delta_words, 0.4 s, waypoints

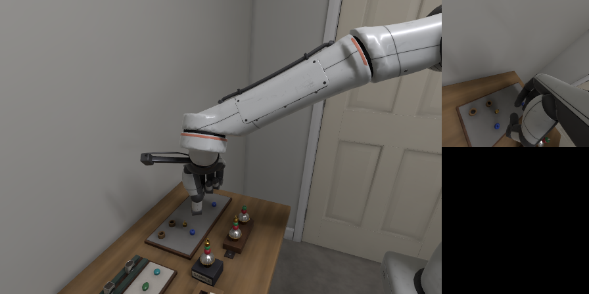R -64 418 575, 0 100 0, -11 0 99, 7, tips 24 46 155, 25 87 157, 9 61 105, -14 57 94, -31 55 85. Camera 497, 0 39 92, 100 -1 0

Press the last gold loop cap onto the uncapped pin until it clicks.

R left 27 down 24 near 2 cw 9 close 1t500501500i500500500m500500500r500501499l500500500
